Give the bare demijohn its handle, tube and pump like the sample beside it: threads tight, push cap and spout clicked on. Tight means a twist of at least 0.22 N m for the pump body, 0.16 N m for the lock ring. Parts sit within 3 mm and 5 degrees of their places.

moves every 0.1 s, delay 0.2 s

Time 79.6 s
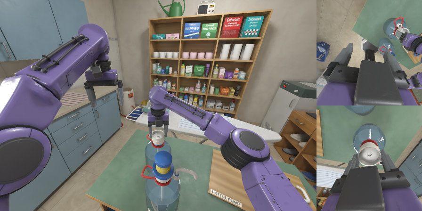C526 R502598362500600500401500488066e562560306 L453548349500600500599500512094e444532276

hold
R500503500500508500500
R501506500501518500500
R501507500501536500500e504496499
R501507499500552500500e503493498
R501507499500564500500e502490497
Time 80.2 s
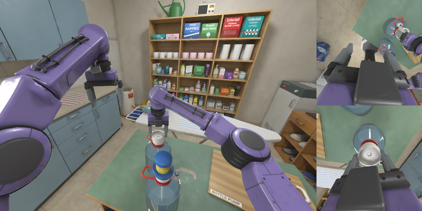C526 R502598362500600500400500498066e562560306 L453547349500600500599500512094e444532276

R501507499499570500500e501487495
R501507499499573500500e500486495
R501507499499573500500e499485494
R501507499499573500500e498485494
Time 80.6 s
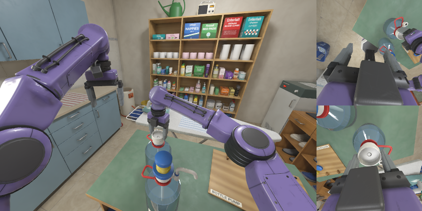C526 R502598362500600501418499558066e563557305 L453547349500600500599500512094e444533276

R501507499499573500500e497486494
R501507499499573500500e496486494
R501507499499573500500e495486493
R501507499499573500500e494486493
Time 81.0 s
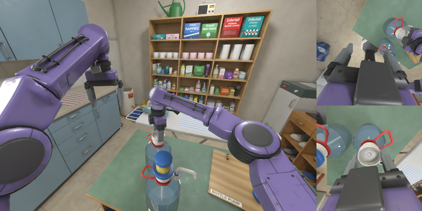C526 R502598362500600501481499598066e562551303 L453547349500600500599500512094e444533276

R501507499499573500500e493486493
R500507499499574500500e492486493
R500507499499574500500e491487493
R500507499499573500500e490487492
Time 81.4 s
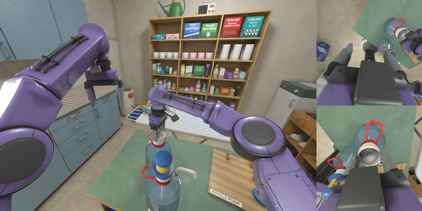C526 R502598362500600501546499589066e560546301 L453547349500600500599500512094e444533277

R500507499499573500500e489488492
R500507499499573500500e488488492
R499507499499573500500e488490492
R499507499499573500500
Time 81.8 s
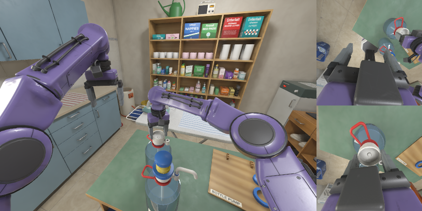C526 R502598362500600501595500532066e557542298 L453547349500600500599500512094e444533276

R499507499499573500500
R499507499499573500500
R499507499500573500500
R499507500500573500500e487493492
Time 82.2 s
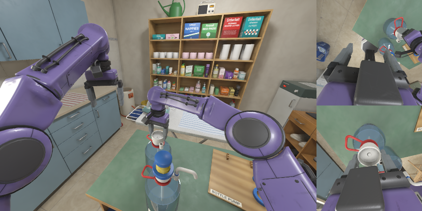C526 R502598362500600501590500457066e553539296 L453547349500600500599500512094e444533276

R499506500500571500500
R499503500500560500500
R499500500500546500500
R499499500500528500500
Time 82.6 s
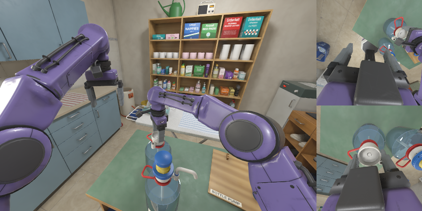C526 R502598362500600500528500404066e549536293 L453547349500600500599500512094e444533276

R499499500500515500500
hold
hold
hold
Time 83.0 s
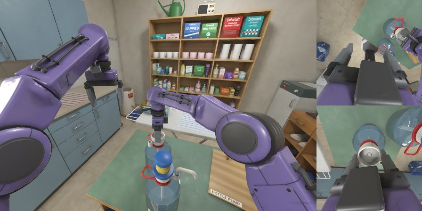C526 R502598362500600500496500400066e546535291 L453547349500600500599500512094e444532276

hold
hold
hold
R500498499
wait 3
R500498499500500500516
hold
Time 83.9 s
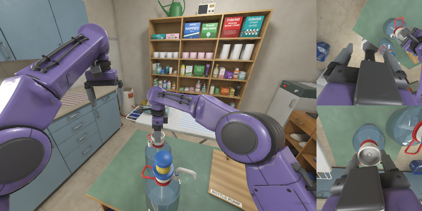C526 R502598362500600500495500400066e546535291 L453547349500600500599500512094e444532276

hold
hold
R500501500500498500500
R500501500500491500500
R500501500500480500500
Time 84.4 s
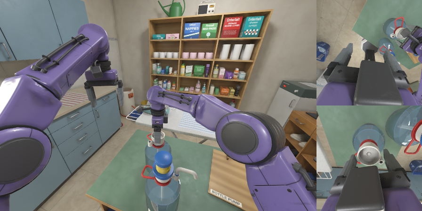C526 R502598362500600500495500400082e546535291 L453547349500600500599500512094e444532276

R500500499500463500500
R501500499500447500500
R501500499500435500500e516507509
R501500499500429500500
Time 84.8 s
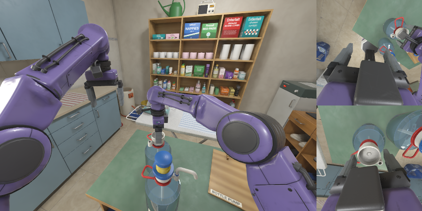C526 R502598362500600500511500401082e547535291 L453547349500600500599500512094e444532276

R501500500500427500500
R501500500500427500500
R500499500500427500500e514511510
R500500500500427500500
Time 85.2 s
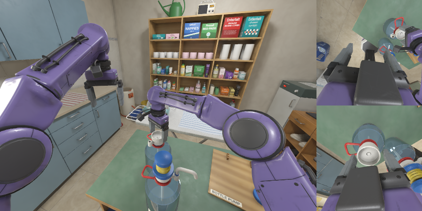C526 R502598361500600500566500425082e551537294 L453547349500600500599500513094e444533276

R500500500500427500500
R501500500500427500500
R501500500500427500500e512514510
R501500500500427500500
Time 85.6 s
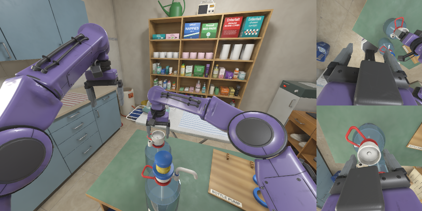C526 R502598362500600500600500502082e556540297 L453547349500600500599500512094e444533276

R501500500500427500500
R501500501500427500500e508516509
R501500501500427500500
R500500501500427500500
